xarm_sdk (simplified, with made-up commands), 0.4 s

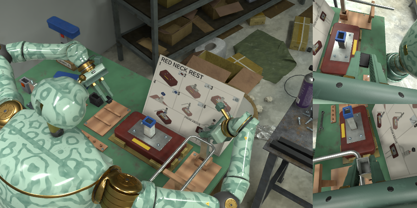R 529 -236 201, 0 72 -70, 100 0 0, 21. L 400 137 277, -6 -74 -67, -100 8 0, 20. Base. Camera -290 -664 1298, 54 44 -72, 61 -79 -2
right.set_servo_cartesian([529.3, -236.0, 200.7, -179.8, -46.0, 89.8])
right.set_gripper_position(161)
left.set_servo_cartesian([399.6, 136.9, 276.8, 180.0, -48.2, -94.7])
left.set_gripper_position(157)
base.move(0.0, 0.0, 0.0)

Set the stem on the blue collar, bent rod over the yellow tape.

right.set_servo_cartesian([520.5, -171.2, 246.0, -178.8, -46.2, 89.1])
right.set_gripper_position(0)
left.set_servo_cartesian([399.5, 137.0, 276.6, 180.0, -48.2, -94.7])
left.set_gripper_position(0)
